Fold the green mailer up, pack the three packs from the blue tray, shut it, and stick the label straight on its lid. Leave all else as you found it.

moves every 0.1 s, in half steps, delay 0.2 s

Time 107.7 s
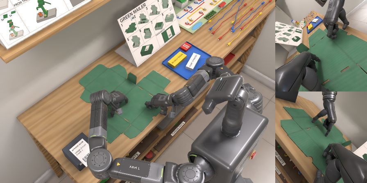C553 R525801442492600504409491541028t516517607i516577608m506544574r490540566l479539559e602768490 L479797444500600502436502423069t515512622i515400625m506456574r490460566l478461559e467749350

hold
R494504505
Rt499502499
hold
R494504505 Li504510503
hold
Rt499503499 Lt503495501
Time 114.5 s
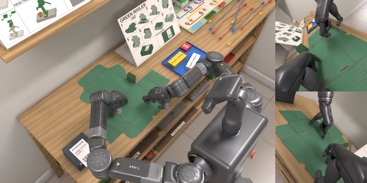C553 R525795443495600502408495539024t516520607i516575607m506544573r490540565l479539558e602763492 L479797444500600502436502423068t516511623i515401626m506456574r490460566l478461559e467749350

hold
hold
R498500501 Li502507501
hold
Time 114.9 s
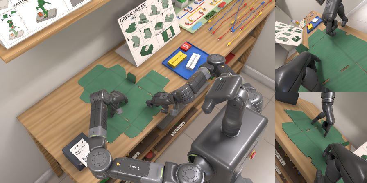C553 R527797442492600503408491539028t516517607i516576608m506544574r490540566l478539559e603765491 L479797444500600502436501423068t516511623i515401626m506456574r490460566l478461559e467749350

hold
hold
Li503508502
Li503509502
Li502510502
hold
hold
Li503510503
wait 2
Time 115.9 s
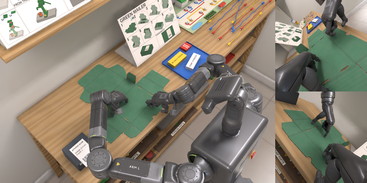C553 R527797442492600503408491539028t516517607i516576608m506544574r490540566l478539559e603765492 L479797444500600502436501423068t516511623i515400625m506456574r490460566l478461559e467749350

hold
Li503509502
hold
Li502508502
hold
Li502507501
Li503507501
Li503506501
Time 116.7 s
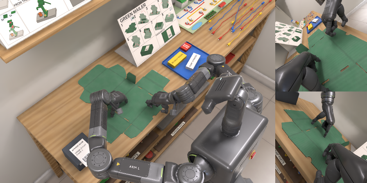C553 R527797442492600503408491539028t516517607i516576608m506544574r490540566l478539559e603765492 L479797444500600502436501423068t516511623i515401626m506456574r490460566l478461559e467749350

Li503507502
hold
Li502509502
hold
hold
Li503510502
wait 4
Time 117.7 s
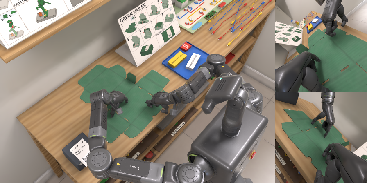C553 R527797442492600503408491539028t516517607i516576608m506544574r490540566l478539559e603765492 L479797444500600502436502423068t516511623i515401625m506456574r490460566l478461559e467749350

hold
hold
hold
hold
hold
hold
hold
Li502510502
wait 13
R481498477 L504538492
R462496453
R450498438 L502542490
R451502439
R456516446e431510463 L502544490
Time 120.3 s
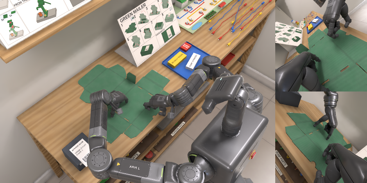C553 R520797433492600503408491539028t516517607i516576608m506544574r490540566l478539559e593767488 L479797444500600503436502423068t516511623i515401625m506456574r490460566l478461559e467749350

R462528456
R474524477
R488516492500500500500
R497506503
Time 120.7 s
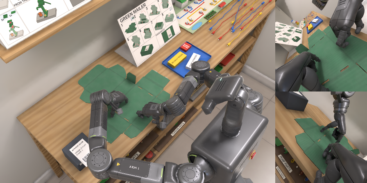C553 R514801426492600503408491539028t515517607i516576608m506544574r490540566l478539559e582769481 L479797444500600503436502423068t516511623i515401625m506456574r490460566l478461559e467749350

Rt501500500
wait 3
R493506508t502500500
R490506510
R487506513 Li503510502
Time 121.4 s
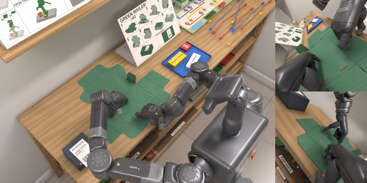C553 R513801426492600503408492539028t515517607i516576608m506544574r490540566l478539559e582769481 L479797443499600503436502423068t516511623i515401625m506456574r490460566l478461559e467749350

R487506513
R490504510
Rt500501499
R493500508
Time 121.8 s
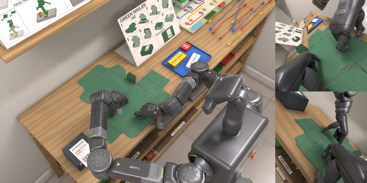C553 R512801427492600503408492539029t517516607i516576608m506544574r490540566l478539559e582769481 L480797443499600503436502423068t516511623i515401625m506456574r490460566l478461559e467749350

R493494508t499502499
hold
Rt498503499
Rt498503498
Rt497504498
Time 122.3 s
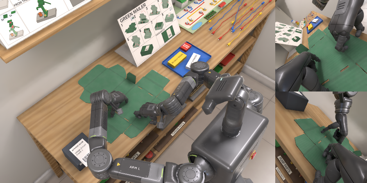C553 R512800427492600503408492539029t518515608i516576608m506544574r490540566l478539559e582768481 L479797443499600503436502423068t516511623i515401625m506456574r490460566l478461559e467749350

Li504510503
hold
Rt497504497 Li504510502
hold
Rt497505497 Li504509502
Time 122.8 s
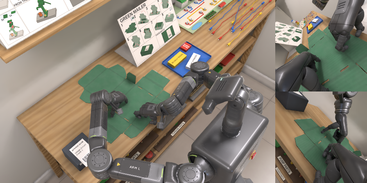C553 R512800427492600503408491539029t517516608i516576608m506544574r490540566l478539559e582768481 L479797443499600503436502423068t516511623i515401626m506456574r490460566l478461559e467749350

hold
hold
Rt497504497 Li503510502
Rt497504496
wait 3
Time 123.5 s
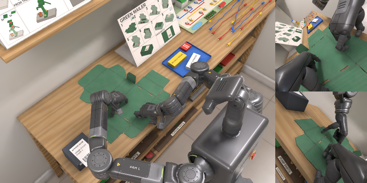C553 R512800427492600503408492539028t517517607i516576608m506544574r490540566l478539559e582769481 L479797443499600503436502423068t516511623i515401625m506456574r490460566l478461559e467749350

Rt496504497
hold
R490498513
R489496514t497504496
R489494514
R489490514
R487488516
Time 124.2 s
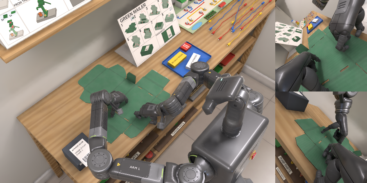C553 R512800427492600503408492538028t516517607i516576608m506544574r490540566l478539559e582768481 L480797443499600503436502423068t515511623i515401625m506456574r490460566l478461559e467749350

R486488514t496504496 Li504510502
hold
hold
hold
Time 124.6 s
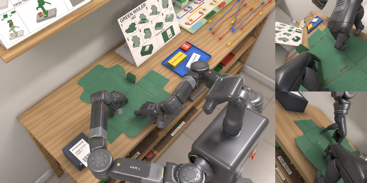C553 R512799427492600503408492538028t516517607i516576608m506544574r490540566l478539559e581768481 L479797443499600503436502423068t515511623i515401625m506456574r490460566l478461559e467749350

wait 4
Rt497505495 Li505510503
hold
hold
hold
Li505509502
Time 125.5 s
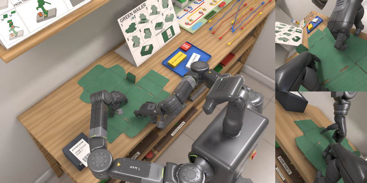C553 R512798427492600503408492538028t516517607i516576608m506544574r490540566l478539559e581768481 L479797444499600503436502423068t515511623i515401626m506456574r490460566l478461559e467749350

hold
Li505508502
hold
Li505508502
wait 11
Rt498505495
hold
hold
hold
Li505509502
hold
Rt497504496
hold
hold
R489492512 Li505510502
R489484512
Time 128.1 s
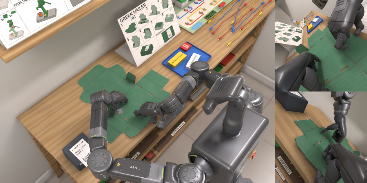C553 R512798427492600503408492538028t516517607i516576608m506544574r490540566l478539559e581768481 L479797444499600503436502423068t515511623i515401625m506456574r490460566l478461559e467749350

R487478513
R486476514
R484474515500502500500
R481472518500506500500
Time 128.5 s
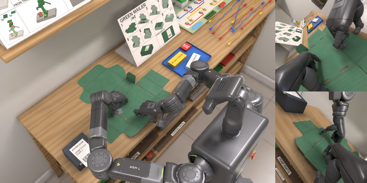C553 R511796427492600503408492539028t516517607i516576608m506544574r490540566l478539559e581766482 L479797444499600503436502423068t515511623i515401625m506456574r490460566l478461559e467749350

R478472523500512500500
R476476530500516500500t499503498i500498500e489478499
R476480535501522502500t500503499i500498499
R477484539501528502500t500504500i500496499m500500498r500500498l501500498
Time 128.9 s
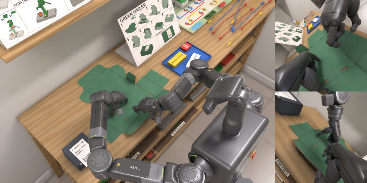C553 R509790429493600503410492544027t516518606i516576608m506544574r490540566l478539559e578763481 L479797444499600503436502423068t515511623i515401625m506456574r490460566l478461559e467749350

R477492539500532500500m500500497r500500497
R476498540500534500500e485482494
R476506543502534499500t498505499m500500498r500501498l500501499e486470499
R477514545502532499500t498508499i500497500l500501499e488466502 L502544493
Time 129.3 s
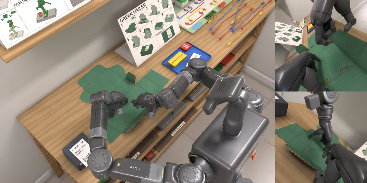C553 R506786434493600504420492560026t518517607i517572607m506544571r490540564l479539558e575760479 L479797443499600503436502423068t515511623i515401625m506456574r490460566l478461559e467749350

R486528540500524497500m500500498r500501498l500501499e499478506
R496540534t498507499i501496499l500500499e510492510
R506542526t498499502i500502501m500500504r500499504l500499503e516502510
Rt496495503r500498503
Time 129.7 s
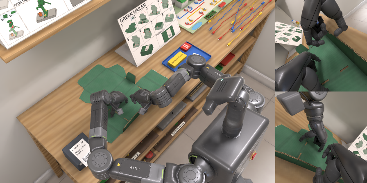C553 R503785438493600505430492571015t521526603i517569607m506544569r490541562l479540556e573753480 L479797443499600503436502423068t515511623i516400625m506456574r490460566l478461559e468749350

R501508507500500500500t497496502r500499503 Li503510502
R500498503500500500500t498499501r500500501
Li502510502
Li501510502
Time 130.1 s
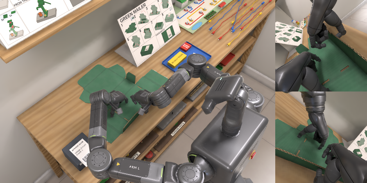C553 R504790440496600505431493572023t516520607i517572608m506544574r490540565l478539559e574754480 L479797444500600503436502423068t516511623i517401625m506456574r490460566l478461559e467749350

Rt499501500
hold
Rt500502500
hold
Rt500503499
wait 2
Rt501504499 Li502510502
Li501510502
R500500513500496500500t500502499i499502500
R507502528497490500500t500501499
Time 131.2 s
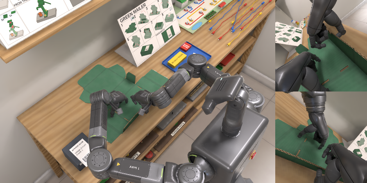C553 R504790440495600505431493572022t516520607i517572608m506544574r490540566l479539559e574754480 L479797444500600503436502423068t516511623i516401625m506456574r490460566l478461559e468749350

R514502543496482498500t498498500i499504500
R520500550495474497500
R521498555496470495500t497497500i500504500
R517494556495466494500t498496501i500504501
